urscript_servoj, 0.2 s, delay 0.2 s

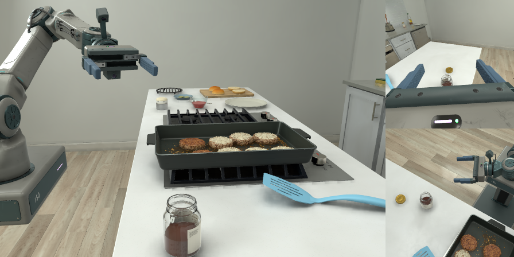R joints 98 -55 67 137 137 -6 94, 436 -184 1241, 42 -88 -21, -90 -43 2, 110. Torso joints 556. Camera 511 -864 1323, 9 95 -29, 100 -9 0
servoj([1.7129, -0.9535, 1.1733, 2.3988, 2.3909, -0.1060, 1.6322])
rq_move(0)
set_torso([0.556])

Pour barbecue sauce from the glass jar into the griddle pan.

servoj([1.9597, -0.8092, 1.2668, 2.4650, 2.2867, 0.2592, 1.5374])
